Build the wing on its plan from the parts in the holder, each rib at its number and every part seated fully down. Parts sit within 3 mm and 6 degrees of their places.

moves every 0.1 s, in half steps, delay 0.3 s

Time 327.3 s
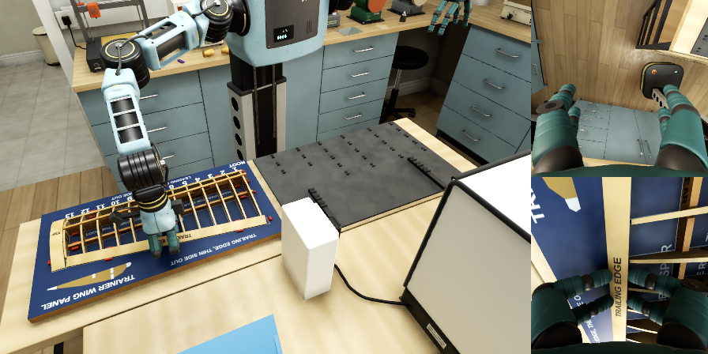C541 R442650370501600501475499597018t519484608i519517609m481517609r481484608e418574439 L650591544500600500417500444112t519566631i519434631m481434631r481566631e605546605

Rm500501500r500498501
hold
hold
R500496502
R499488504
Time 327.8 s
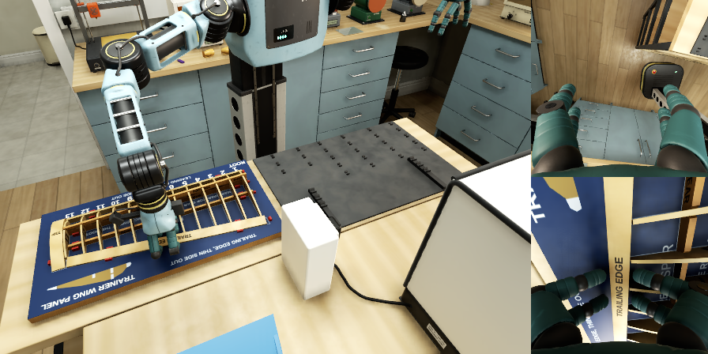C541 R442650369501600501475499597029t519478609i519523609m481522609r481478609e418574439 L650591544500600500417500444112t519566631i519434631m481434631r481566631e605546605

R499474504
R499456504
R499440504i500499500
R500430502
R497424508
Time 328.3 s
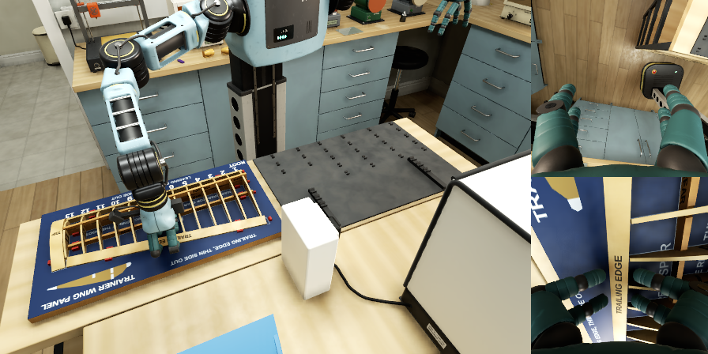C541 R442647370501600501475499597029t519478609i519523609m481522609r481478609e417572439 L650591544500600500417500444112t519566631i519434631m481434631r481566631e605546605

R490424521
R486424532
R486424536
R488426533
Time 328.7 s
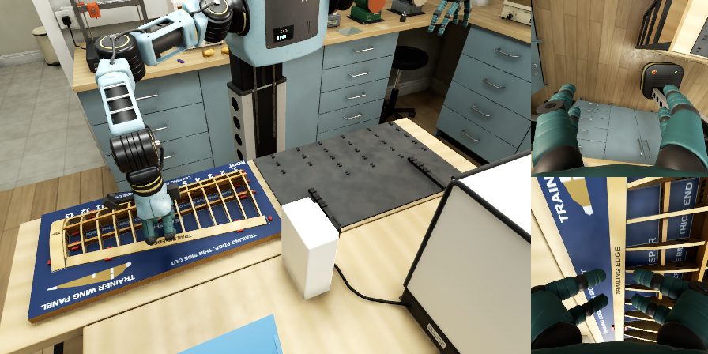C541 R442637370501600501475500597028t519478609i519522609m481522609r481478609e415570441 L650591544500600500417500444112t519566631i519434631m481434631r481566631e605546605

R492434523
R494450513
R497470508
hold
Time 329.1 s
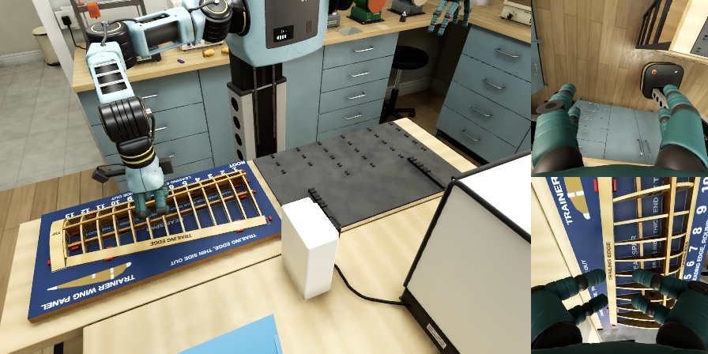C541 R440623376501600500475500597028t519478609i519522609m481522609r481478609e410563446 L650591544500600500417500444112t519566631i519434631m481434631r481566631e605546605

hold
hold
hold
hold
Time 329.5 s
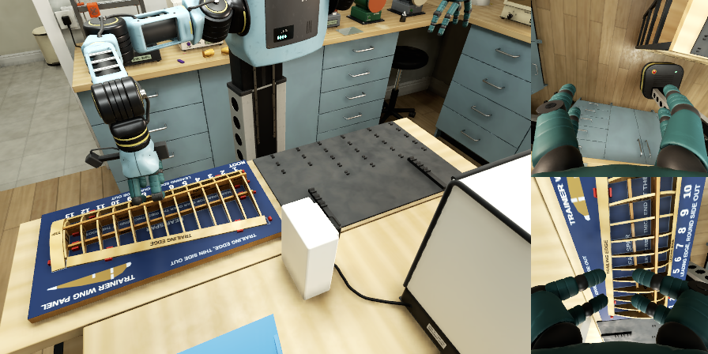C541 R439618377501600501475499597028t519478609i519522609m481522609r481478609e409562447 L650591544500600500417500444112t519566631i519434631m481434631r481566631e605546605

hold
hold
hold
hold
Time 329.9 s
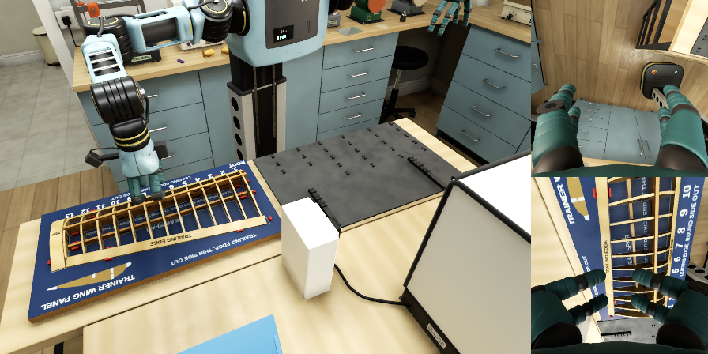C541 R439618377501600501475499597028t519478609i519522609m481522609r481478609e409562447 L650591544500600500417500444112t519566631i519434631m481434631r481566631e605546605

hold
hold
hold
hold
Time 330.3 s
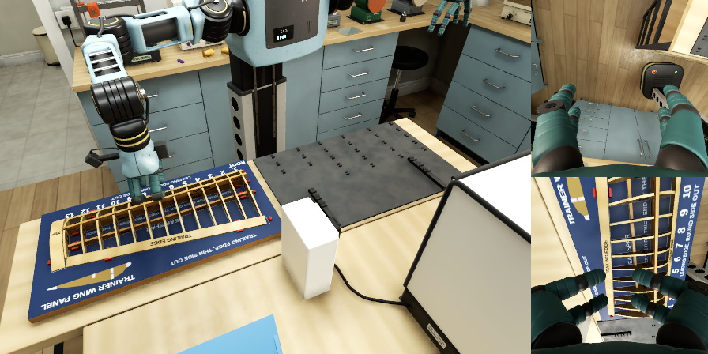C541 R439618377501600501475499597028t519478609i519522609m481522609r481478609e409562447 L650591544500600500417500444112t519566631i519434631m481434631r481566631e605546605

done
